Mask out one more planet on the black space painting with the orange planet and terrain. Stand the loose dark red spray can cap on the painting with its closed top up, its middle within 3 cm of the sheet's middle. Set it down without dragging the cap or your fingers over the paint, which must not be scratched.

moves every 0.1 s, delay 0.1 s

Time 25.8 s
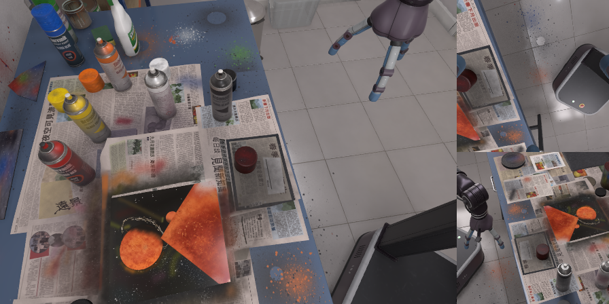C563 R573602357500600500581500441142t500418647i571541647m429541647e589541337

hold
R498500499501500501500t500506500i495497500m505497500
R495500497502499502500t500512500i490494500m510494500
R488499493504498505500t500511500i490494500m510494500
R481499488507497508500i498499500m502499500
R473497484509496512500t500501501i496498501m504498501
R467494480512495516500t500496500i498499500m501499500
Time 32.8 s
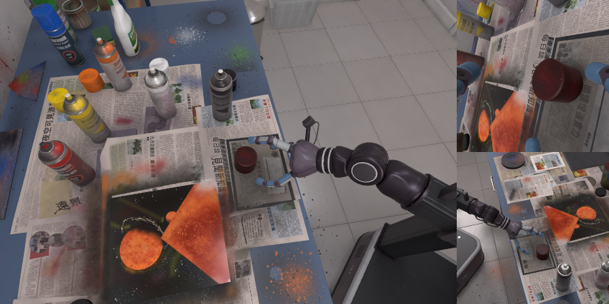C563 R521654328420551533547586480118t500433647i558533646m442533647e590623293

R488512508497500494500i495497500m504498500
R483517511497500491500i496498500m504497500
R479520513496501489500
R478520513496501489500t500501500
R479518512496501490500t500499500i496498500m503499500
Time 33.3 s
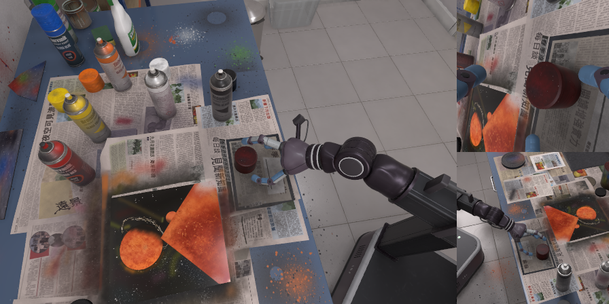C563 R516659332426560531555580477104t500439647i552530646m448530646e580623298

R480516511496500491500t500505500i491495500m509495500
R483512509497500493500t500501500i499500500m502500500
R486509507498500495500t500501500i503502500m498501500
R491506504499500497500
R496503502499500498500
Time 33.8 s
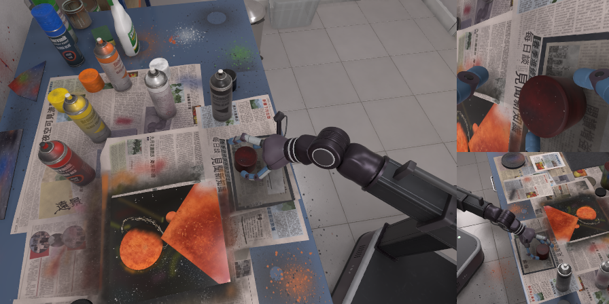C563 R509665336433568529563573473099t500441647i549529647m451528647e570623304

Rm499501500
hold
hold
hold
Ri491495500m509495500
hold
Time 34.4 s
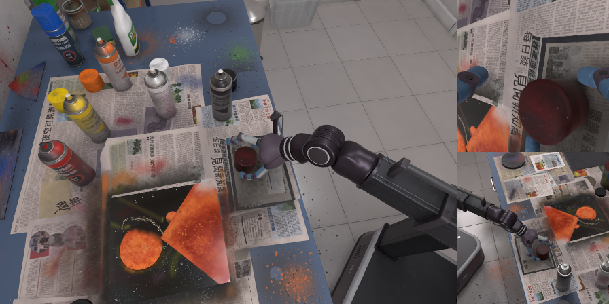C563 R509665336434569528564572473099t500441647i549529646m451529647e570623304

Ri491495500m509495500
Ri492495500m508495500
Ri493496500m507496500
Ri493496500m507496500
Ri493496500m508496500
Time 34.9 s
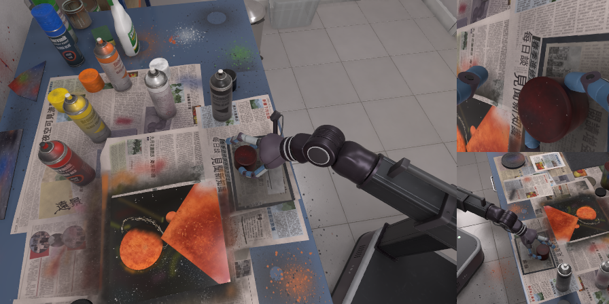C563 R509665336434569528564572473083t500441647i539522647m461522647e570623304

Ri493497500
Ri493499500m507498499
hold
Rm506500499
Ri493499499
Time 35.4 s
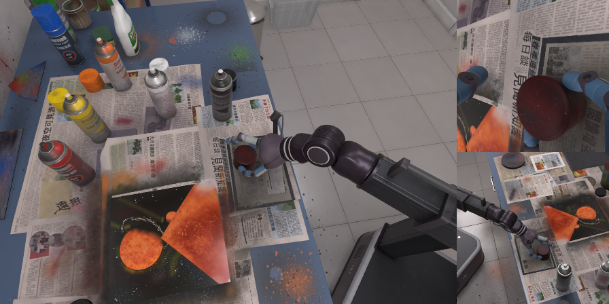C563 R509665336434569528564572473081t500441647i538521647m462520647e570623304

hold
hold
R501498500501500502500
R501494498502500504500
R498488492503499508500
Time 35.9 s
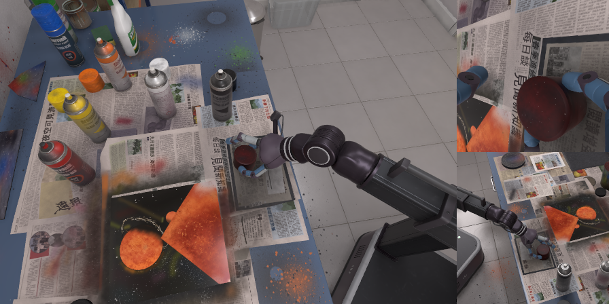C563 R509665336433568529563573474081t500441647i538520647m462520647e571623304

R493482484504498511500
R481479472504496512500
R470480461504494511500
R460484453503492509500
R455488450503491506500
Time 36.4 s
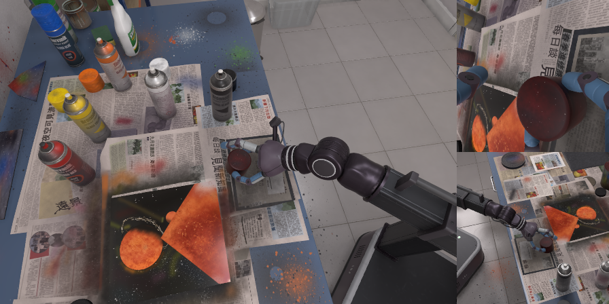C563 R501658325422557528553582481081t500441647i538520647m462520647e570623295

R453491449502491504500
R452494449501491503500
R451495449500491502500
R451497449500491502500
R450499450500491501500
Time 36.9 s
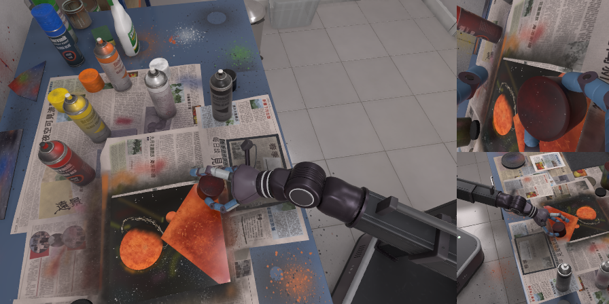C563 R482655306417553519552585488081t500441647i538520647m462520647e556623283

R450501450500491500500
R450504451500491498500
R451506452499491497500
R456511459499492494500
R463515467499494491500
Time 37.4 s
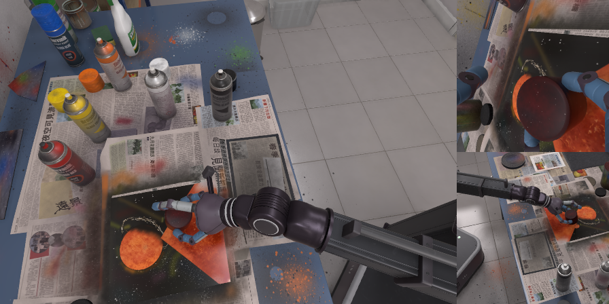C563 R463657286417555509555583494081t500441647i538520647m462520647e538623273

R474516480499496491500
R485513489499498492500
R493508496
hold
hold
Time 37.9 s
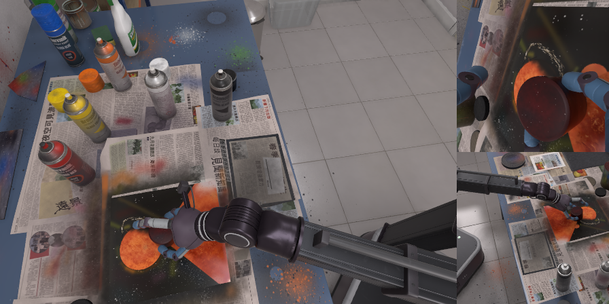C563 R457662281423563506563578495081t500441647i538520647m462520647e528623270

R500501500
hold
R500501500500500500500
hold
R500502500500500499500
R499503500
R499503500500500498500
R499504500500500498500
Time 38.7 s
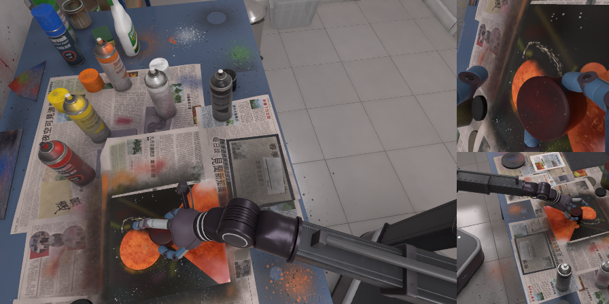C563 R456663281424564506564577495081t500441647i538520647m462520647e527623270

R499504500500500497500
R499504500
R499504500500500498500
R499503500500500498500
R499503500500500498500
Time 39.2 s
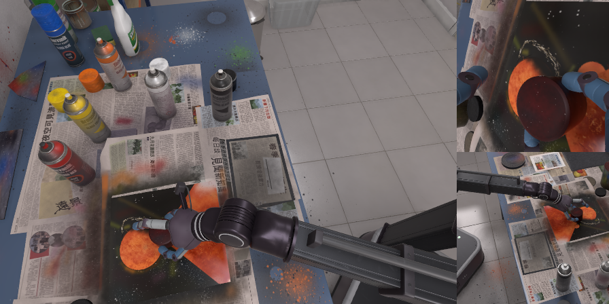C563 R456664281426567506566575495081t500441647i538520647m462520647e526623270

R498503500500500498500
R499502500500500498500
R499502500500500498500
R499502500500500498500
R499502500
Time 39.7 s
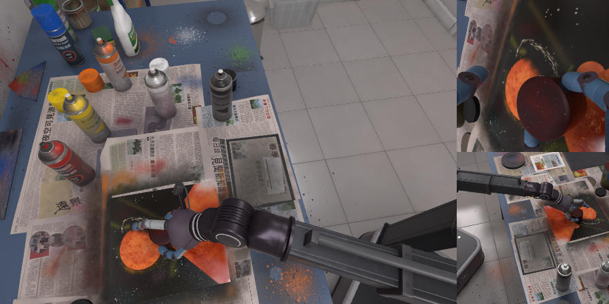C563 R456665281427568506568573495081t500441647i538520647m462520647e524623271

R499502500499500498500
hold
hold
R500500500500500499500
hold
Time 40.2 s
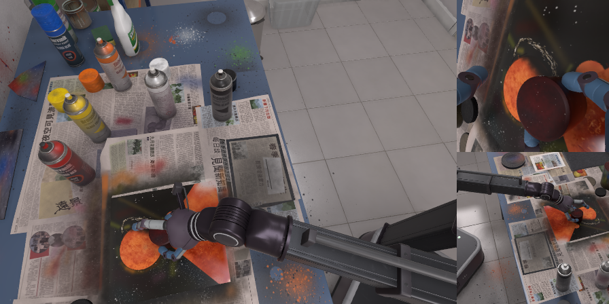C563 R455666281428570505569572494081t500441647i538520647m462520647e523623271

hold
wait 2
Ri509505500m491505500
hold
Ri509505500m491505500
Ri509506500m491506500
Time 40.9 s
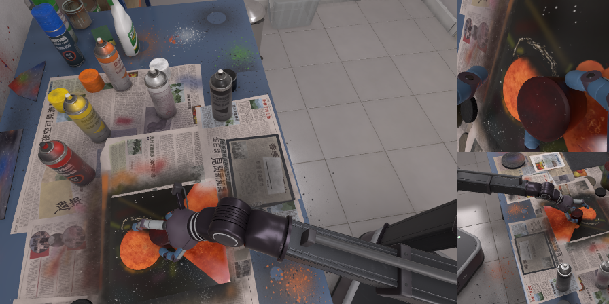C563 R455666281429570505570571495091t500441647i545524647m456524647e523623271

Ri507505499m493505499
hold
Ri502502499
Ri500501500m500501500
hold
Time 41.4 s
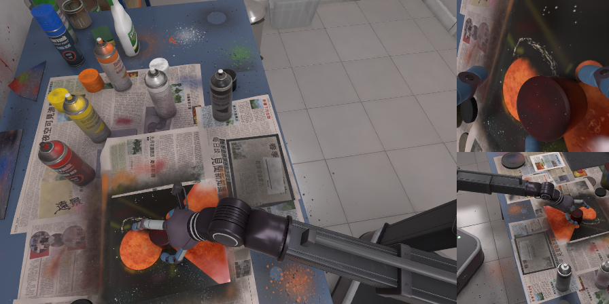C563 R455666281429570505570571495103t500441647i552530647m448530647e523623271

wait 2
R504498500500500501500t500497500i502501500m498501500
R509496499500500503500t500491500i507504500m493504500
R519491498501500506500t500486500i512507500m488506500
R529487497501500509500t500487500m489506500
R542483497501500511500t500493500
R551480497501500512500
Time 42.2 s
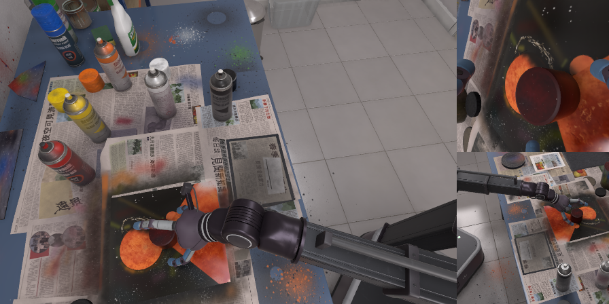C563 R463662281424564506564577495132t500425647i563537647m436537647e534623270

R558480496501500513500
R559480496501500512500
R555483496501500510500
R548485496500500508500
R536489497500500506500
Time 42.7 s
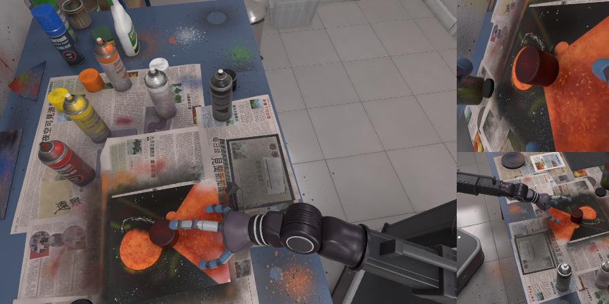C563 R484655279415552507552586496133t500425647i564537647m435537647e560623267

R525493498
R514496499
hold
hold
hold
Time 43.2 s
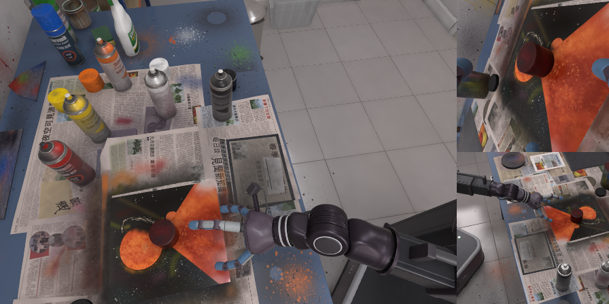C563 R490653279413549507549587496133t500425647i564537647m435537647e567623266

hold
hold
hold
hold
hold
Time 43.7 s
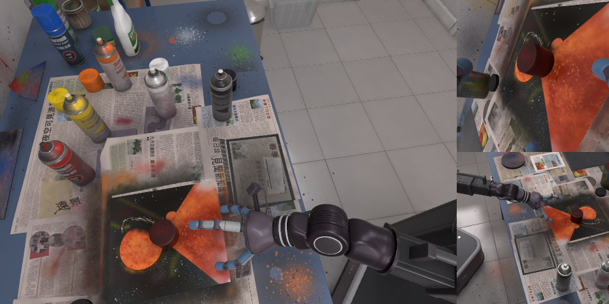C563 R490653279413549507549587496133t500425647i564537647m435537647e567623266

hold
hold
hold
hold
hold
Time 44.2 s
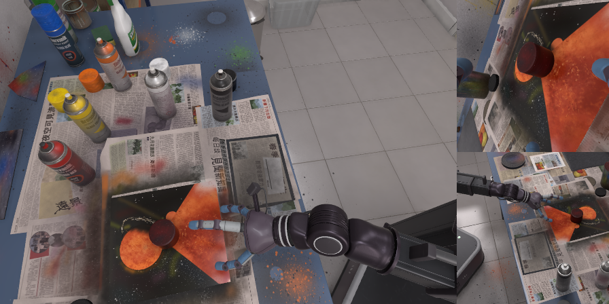C563 R490653279413549507549587496133t500425647i564537647m435537647e567623266

done
